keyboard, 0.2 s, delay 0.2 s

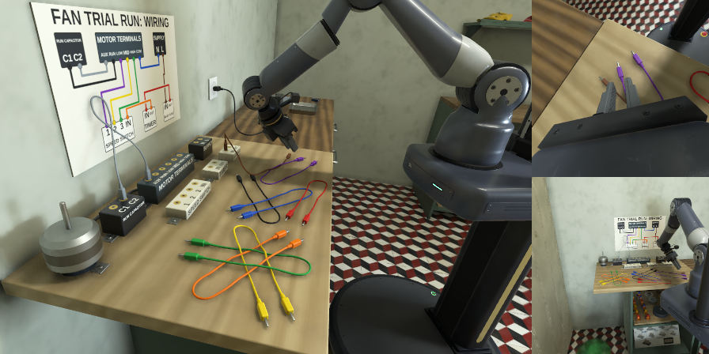R 100 328 890, 52 77 37, 59 0 -81, 19. Base. Camera 388, 3 44 90, 100 -6 0

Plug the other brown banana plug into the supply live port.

> d10 f7 w8 q1
